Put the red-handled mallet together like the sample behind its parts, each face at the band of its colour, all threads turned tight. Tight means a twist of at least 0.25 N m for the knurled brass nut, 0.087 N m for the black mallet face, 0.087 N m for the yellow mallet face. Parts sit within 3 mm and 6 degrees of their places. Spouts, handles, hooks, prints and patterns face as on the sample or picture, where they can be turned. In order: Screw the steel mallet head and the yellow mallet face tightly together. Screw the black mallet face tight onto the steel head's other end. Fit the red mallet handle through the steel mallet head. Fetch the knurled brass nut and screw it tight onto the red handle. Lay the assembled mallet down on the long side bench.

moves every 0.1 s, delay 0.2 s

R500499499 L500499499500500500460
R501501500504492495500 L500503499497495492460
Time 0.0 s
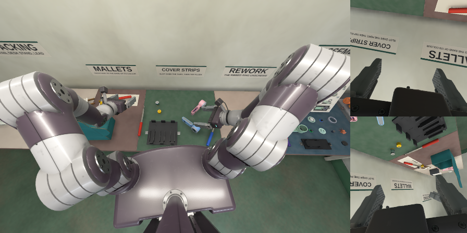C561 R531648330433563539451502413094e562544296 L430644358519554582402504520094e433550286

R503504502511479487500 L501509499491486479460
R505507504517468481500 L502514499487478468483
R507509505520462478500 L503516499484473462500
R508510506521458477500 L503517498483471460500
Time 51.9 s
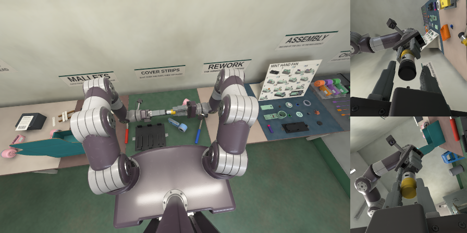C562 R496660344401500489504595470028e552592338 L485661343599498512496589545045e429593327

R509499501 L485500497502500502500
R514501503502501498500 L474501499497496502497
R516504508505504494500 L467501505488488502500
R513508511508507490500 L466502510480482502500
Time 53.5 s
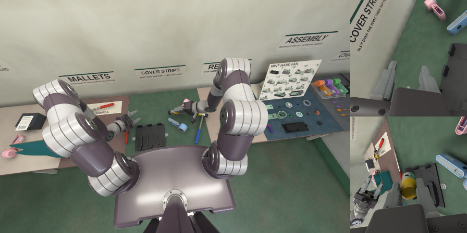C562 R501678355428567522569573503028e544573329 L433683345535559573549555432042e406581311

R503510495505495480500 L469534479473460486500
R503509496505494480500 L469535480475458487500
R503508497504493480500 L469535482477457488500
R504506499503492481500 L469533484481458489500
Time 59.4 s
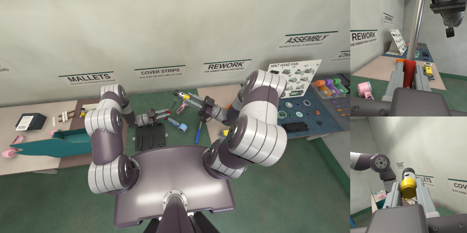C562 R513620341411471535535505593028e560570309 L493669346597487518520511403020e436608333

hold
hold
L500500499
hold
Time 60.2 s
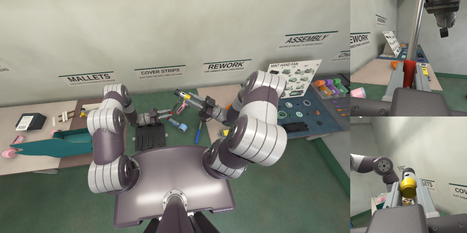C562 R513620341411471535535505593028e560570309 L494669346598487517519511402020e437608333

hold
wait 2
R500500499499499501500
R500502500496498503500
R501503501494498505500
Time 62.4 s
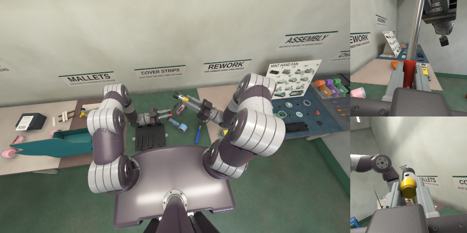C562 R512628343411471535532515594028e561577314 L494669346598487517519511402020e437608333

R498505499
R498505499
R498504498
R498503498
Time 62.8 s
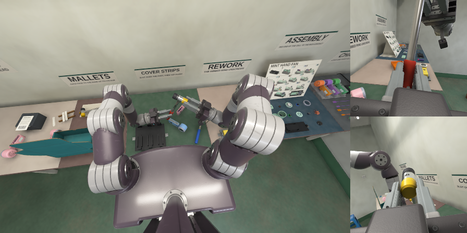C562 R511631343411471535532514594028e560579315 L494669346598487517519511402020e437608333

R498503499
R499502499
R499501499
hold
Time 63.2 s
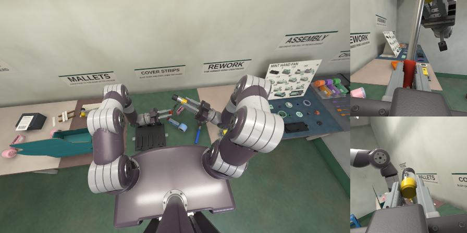C562 R510632343411471535532514594028e560581316 L494669346598487517519511402020e437608333

hold
R500499498500500499516
hold
hold
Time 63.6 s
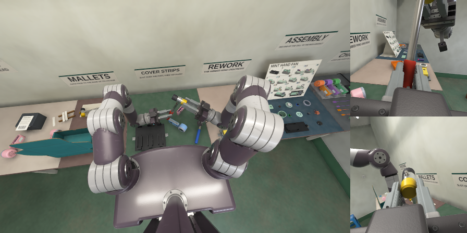C562 R510632343411472535532514594033e560581316 L494669346598487517519511402020e437608333

hold
hold
R506502496 L498494501500500499500
R517505493500500500496 L496486503500499498500
R521511498499503495500 L494480505500498498500
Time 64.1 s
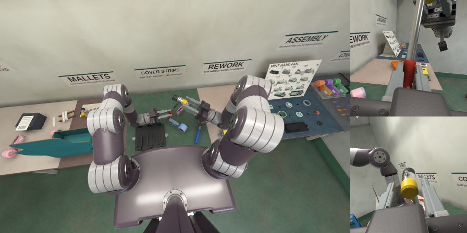C562 R512633342411472535532514594041e562581315 L493667347598486517519511402020e437607333

R518519510497508487500 L493476507500497498500
R508523520494511481500e498486489 L491475507500497498500
R497524526492513479500 L490475508501497498500
R490525526491513478500 L489475508501497498500
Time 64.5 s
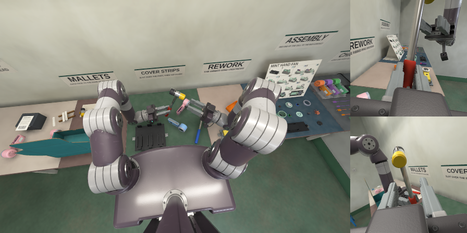C562 R518641346411488545543513589040e565580312 L490659350597485521523510403020e434599332

R488527522489511477500 L489475508501497498500
R487529517488510477500 L489475508501497498500
R485530513487509477500 L490475507501497498500
R483530512487508477500 L490475507501497498500
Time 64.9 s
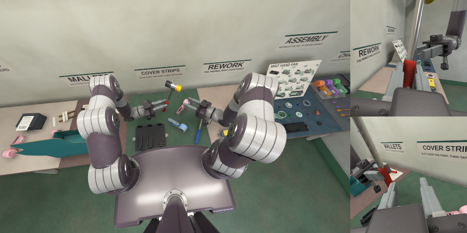C562 R514653357422523558561508579040e556572311 L486649354595483526528510404020e432591330

R482529513487508477500 L489476508502496498500
R482525518487510478500 L488476508502496498500
R483521524486513480500 L488476508502497498500
R486515532486516481500 L487477508502497498500
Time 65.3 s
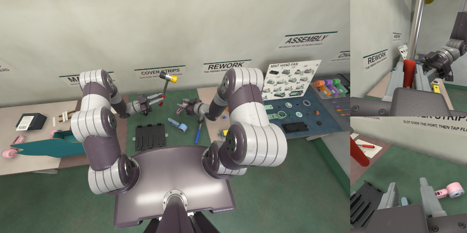C562 R506665364443557559572501569040e541566310 L481639358593480531533511406020e430583327

R489508538486517482500 L486478509501496497500
R489503541485514482500 L486478509501496497500
R490500541484508480500 L485479509502497497500
R489498534485503485500 L486482509502497497500
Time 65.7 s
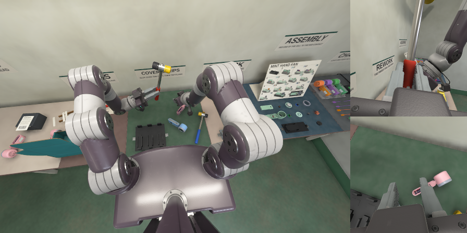C562 R501670380474580553585494552040e528565314 L476630362591477535539511409020e428577325

R485500523488501495500e484502533 L488487507500497497500
R481503515489500503500 L490489506500498498500
R479501512490499506500 L491489504501498498500
R477500508492497511500 L490489505501497498500
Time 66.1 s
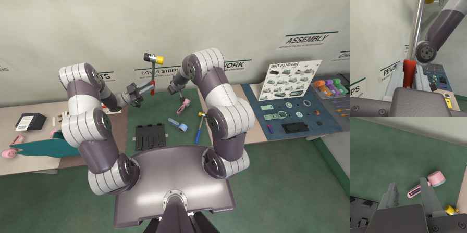C562 R494671392483592534586497551040e521566326 L469622366588473539543511410020e426574322

R475500506493497515500 L487491507500497497500
R482499504496498512500 L491494505
hold
R500498500 L501498499
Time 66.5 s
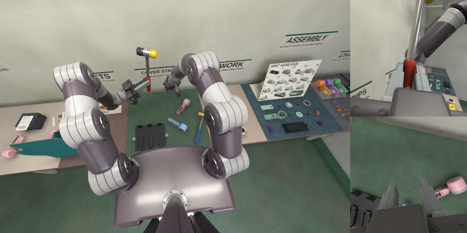C562 R485671395468591525583514554040e521572331 L465620368586470542546509412020e424573321

hold
hold
hold
L501499499
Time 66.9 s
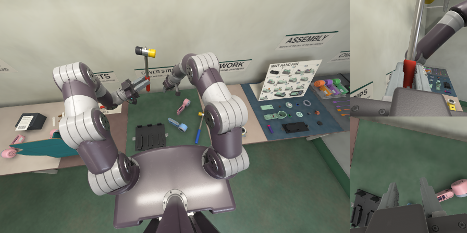C562 R485671395467591525583515554040e521572331 L465620369586470542546510412020e423573321

R502500499
hold
hold
hold
B500501500
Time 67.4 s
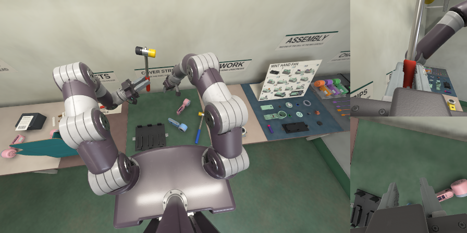C562 R486671395467591525583515554040e521572331 L465620369586470542546510412020e424573321

B500504500
B499509500
B499514500
B499519500
B499523499
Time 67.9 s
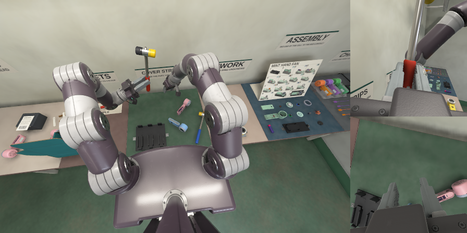C562 R485671395467591525583515554040e519572330 L465620368586470542546510412020e422573321

R499499499 B498528499
B498533500
B498537500
B498542499
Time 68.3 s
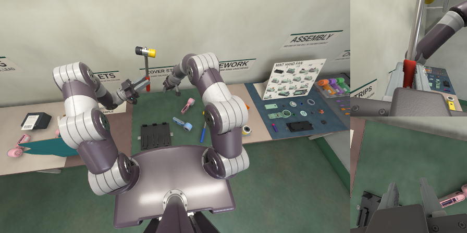C562 R485671395467591525583515554040e519572330 L465620368586470542546510412020e421573321

B497546499
B497549499
B497552500
B497556500
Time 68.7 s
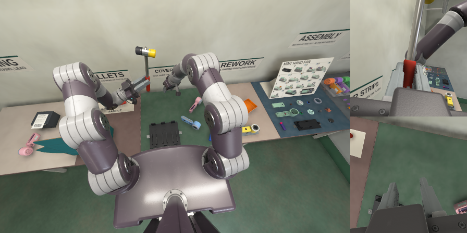C562 R485671395467591525583515554040e518572330 L465620368586470542546510412020e420573321

B496560499
B496563499
B496564499
B496566499
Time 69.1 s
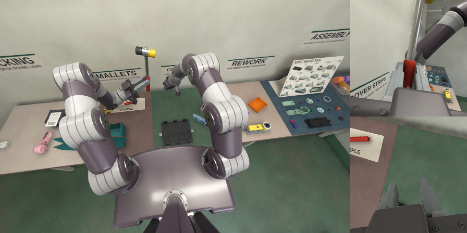C562 R485671395467591525583515554040e517572330 L465620368586470542546510412020e419573320

B496569499
B496571499
B496572499
B496572499
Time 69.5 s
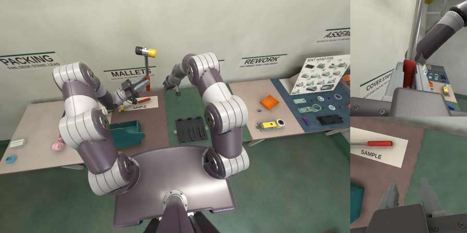C562 R485671395467591525583515554040e517572330 L465620369586470542546510412020e419573321

B496573499
B496573499
B496574499
B496573499
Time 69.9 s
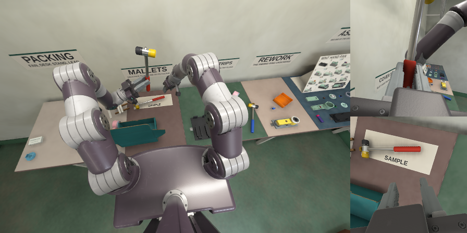C562 R486671395467591525583515554040e521572331 L465620369586470542546510412020e424573321

B496572499
B496571499
B496570499
B496568499
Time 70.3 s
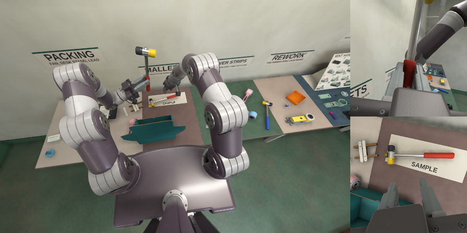C562 R486671395467591525583515554040e518572330 L465620369586470542546510412020e420573321

B496566499
B496564499
B496561499
B496558499
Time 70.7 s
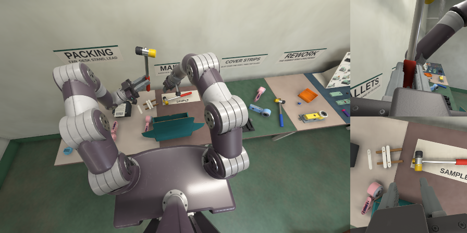C562 R486671395467591525583515554040e518572330 L465620369586470542546510412020e421573321

B497555499
B497551499
B497547499
B498544500
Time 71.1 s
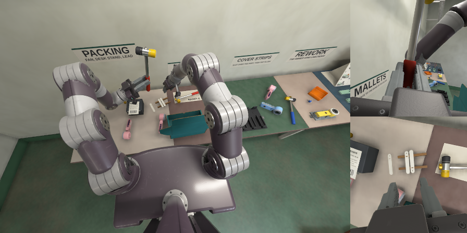C562 R486671395467591526583515554040e519572331 L465620369586470542546510412020e422573321

L503498498 B498540500
B498535499
B498531499
B498526500
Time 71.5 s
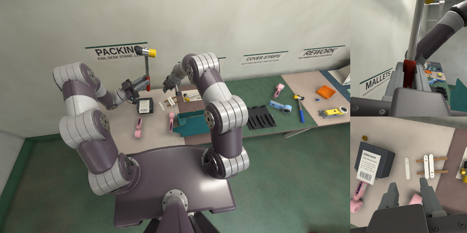C562 R486671395467591525583515554040e522572331 L465620368586470542546510412020e425573321

B499522500
B499517500
B499512500
B499507500
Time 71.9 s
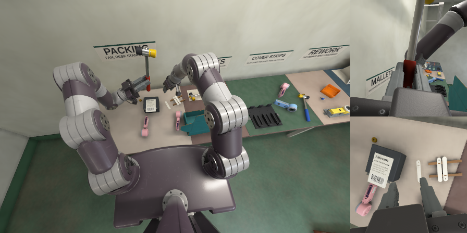C562 R486671395467591526583515554040e521572331 L465620368586470542546510412020e423573321

B501504501
B504507510
B509517524
B514529539
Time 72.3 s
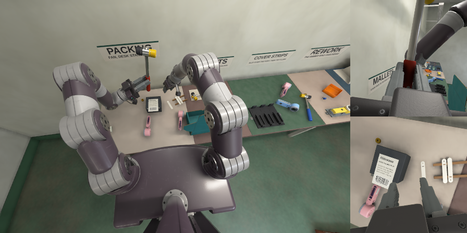C561 R486671395467591526583515554040e520572332 L465620369586470542546510412020e422573321

B519540551
B523548561
B524553568
B525555572
